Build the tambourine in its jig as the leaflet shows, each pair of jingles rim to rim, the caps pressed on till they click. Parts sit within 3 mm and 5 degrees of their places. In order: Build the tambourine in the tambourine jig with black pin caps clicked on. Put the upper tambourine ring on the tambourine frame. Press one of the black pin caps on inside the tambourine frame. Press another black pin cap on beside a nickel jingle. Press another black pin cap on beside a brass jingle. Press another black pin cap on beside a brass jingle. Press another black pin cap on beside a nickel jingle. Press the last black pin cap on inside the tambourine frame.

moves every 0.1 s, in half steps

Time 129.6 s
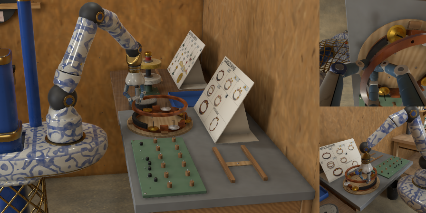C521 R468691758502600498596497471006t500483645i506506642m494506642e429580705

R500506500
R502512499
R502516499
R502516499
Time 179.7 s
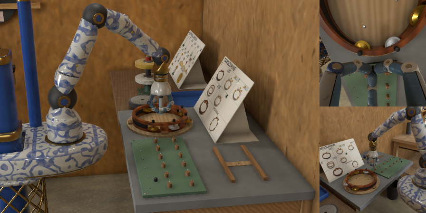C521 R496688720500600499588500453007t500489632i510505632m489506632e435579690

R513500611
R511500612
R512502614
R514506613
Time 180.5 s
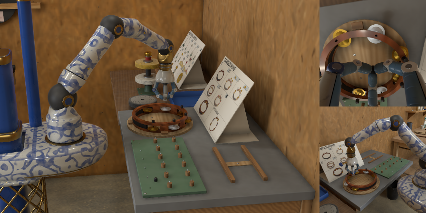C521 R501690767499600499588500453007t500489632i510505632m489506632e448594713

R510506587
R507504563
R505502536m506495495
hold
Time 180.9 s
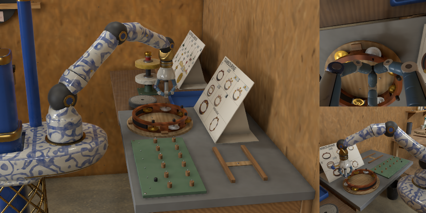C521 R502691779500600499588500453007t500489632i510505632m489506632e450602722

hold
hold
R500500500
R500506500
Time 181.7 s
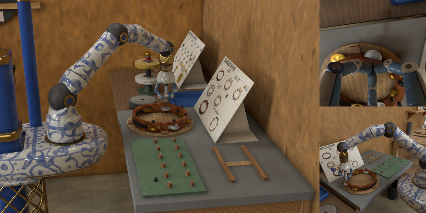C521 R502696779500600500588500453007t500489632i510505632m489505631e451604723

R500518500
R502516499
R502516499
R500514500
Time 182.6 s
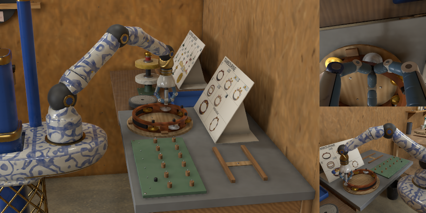C521 R502700779500600500588500453008t500488631i510505631m488505631e452605724

R500504500t500503499i496498498m505498498
R500500500t500501500i499499500m502499500
R500500500t500499500i501500500m499500500
R500498500t500498500i501501500m499501500
R500490500t500498500i502501500m498501500
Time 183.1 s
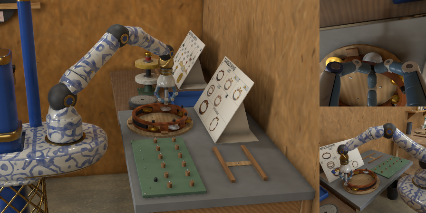C521 R503699779500600500588500453010t500487631i511506631m487506631e452605724

R499482496t500497500i502501500m498501500
R497472484t500496500i503502500m497502500
R498468467500502500500i503502500
R496472440500504500500t500497501i503502501m498502501
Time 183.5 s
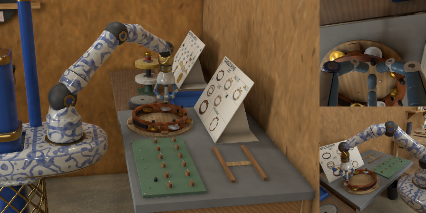C521 R502694776500600500588500452017t500483631i514508631m485508631e450601721

R495482416500506500500
R492488400500506500500
R493490394499506502500m500501501
R492492392499508502500i501501500
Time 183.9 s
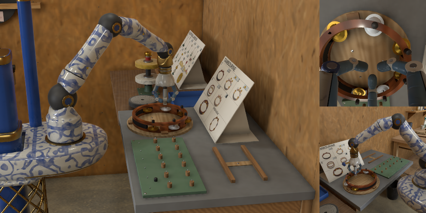C521 R501691756501600501586500449021t500481632i516509632m484509632e446591709

R492492392498508501500
R492494392498506501500
R494496391498506501500
R495498393499508502500
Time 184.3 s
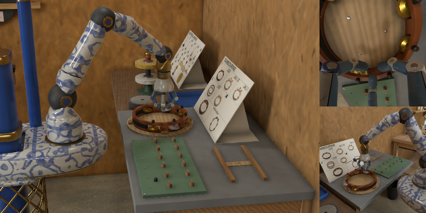C521 R500690734501600501583500444022t500481632i517510632m484509633e440583698

R493498394499508502500
R493500394498506501500
R491500390498506501500
R491500390498508501500
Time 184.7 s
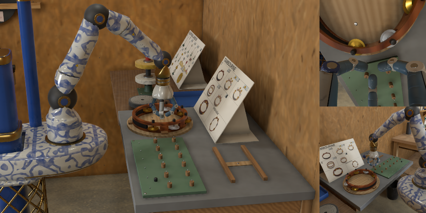C521 R498690714500600500581500441022t500481632i517510632m484509633e436579689

R494502391498508501500
R495504393498506501500
R494506391498506501500
R492508392498508501500
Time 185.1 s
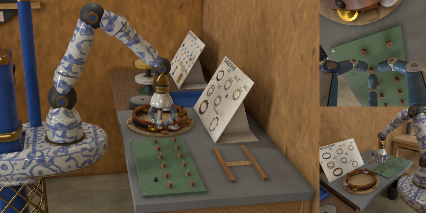C521 R497691688500600500577500436022t500481632i517510632m484509633e433578682

R493508394500508500500
R493508394500506500500
R492508392498506501500
R493510394498508501500
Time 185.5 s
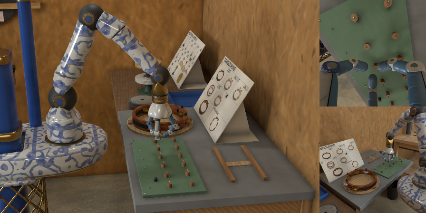C521 R495693666500600501574500433022t500481632i517510632m484509633e434578676

R493512394498508501500
R492514392498506501500
R493514394498506501500e518514455
R493516395498508501500
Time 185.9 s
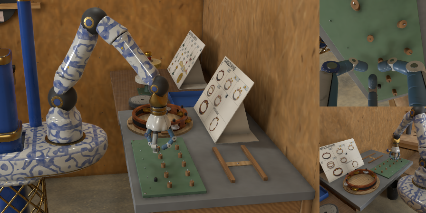C521 R494696643500600501570501429022t500481632i517510632m484509633e438580668

R491516394498508501500
R492516398499506498500
R492516404499506498500
R494512426
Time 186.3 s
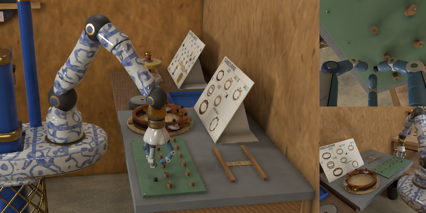C521 R492699622500600501566501425022t500481632i517510632m484509633e442584658

R496506453498502501500
R499502477498502501500
hold
hold
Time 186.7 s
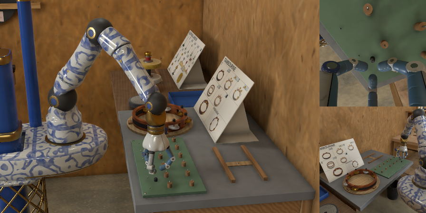C521 R492700615500600500565501424022t500481632i517510632m484509633e443586655

hold
R498516501
R498532501
R500538500
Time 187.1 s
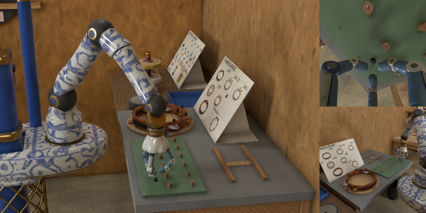C521 R492702615500600500565500424022t500481632i517510632m484509633e445587654

R501536502
R501528502
R500520500
R500508500
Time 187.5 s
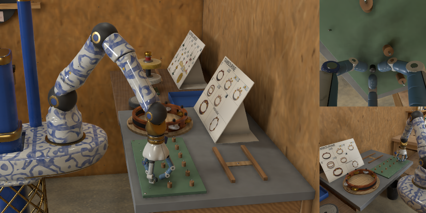C521 R492710615500600500565500424022t500481632i517510632m484509633e447590652

hold
hold
R500500500t500503500i498499500m503498500
Rt500505500i496498500m505497500
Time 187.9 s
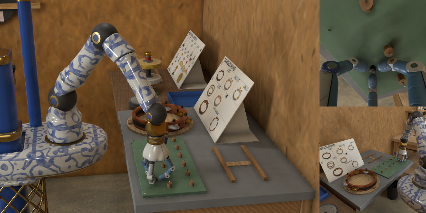C521 R492710615500600500565500424022t500481632i517510632m484509633e447590652

hold
Rt500504500i496498500m505497499
Rt500504500i496498500m505497500
Rt500504500i496498500
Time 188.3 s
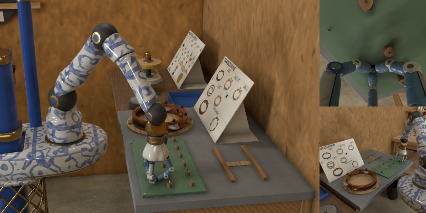C521 R492710615500600500565500424009t500488633i512507633m490506633e448590652

Rt500500499i499499499m501499499
Rt500501498i497498497m504498496
Rt500504497i494496495m506496494
Rt500505497i493496495m507496495
Rm506497496
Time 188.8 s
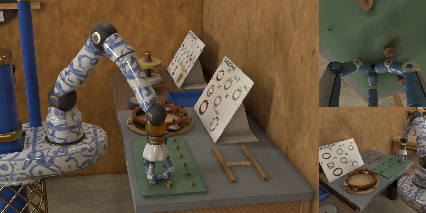C521 R492710615500600500565500424007t500488632i511506632m491505632e448590652

R500496500
R500490500
R500478500t500503498i495497497m505497497
R500466500t500502499i496498498m504498498
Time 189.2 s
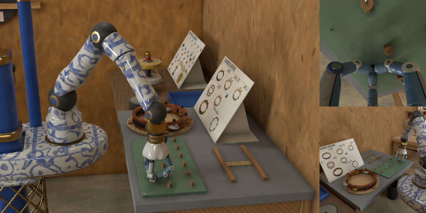C521 R492708615500600500565500424007t500488632i511506632m491505632e446589653

R499456504
R498452515m504498497
R497456539
R496464564500498500500
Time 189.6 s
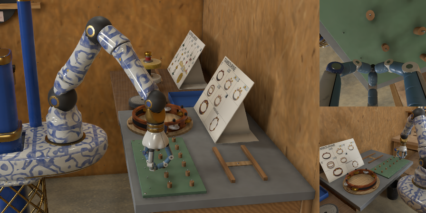C521 R492699618500600500565500424008t500488632i511507632m491505632e441584658

R495474587
R493480600t500503498i495497497m504497497
R493482607i495497496
R493482609501498502500t500504497i494496496m505497496
